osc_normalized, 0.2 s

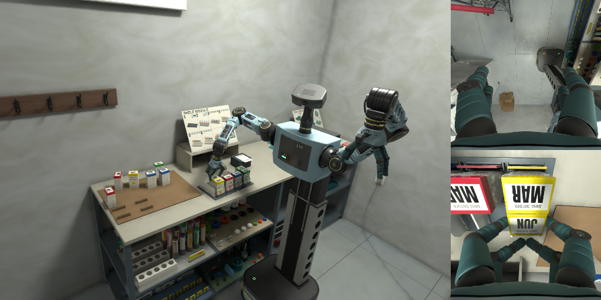R 305 -427 113, 2 -18 -98, 100 7 0, 49, tips 19 -31 131, 19 34 131, -19 7 125, -19 -8 125. L 343 438 581, 0 0 -100, 0 -100 0, 112, tips 19 66 131, 19 -66 131, -19 -66 131, -19 66 131. Base. Camera 1222 786 969, -58 -71 -40, -79 61 6

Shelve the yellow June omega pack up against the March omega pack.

[0.000, 0.000, 0.000, 0.000, 0.000, 0.000, 0.39, -0.006, 0.000, 0.006, 0.013, 0.000, 0.000, 0.000, 0.000, 0.000, 0.000, 0.000, 0.000, 0.000, 0.000, 0.000, 0.000, 0.000, 0.000, -1.00, 0.000, 0.000, 0.000, 0.000, 0.000, 0.000, 0.000, 0.000, 0.000, 0.000, 0.000, 0.000, 0.000, 0.000, 0.000]
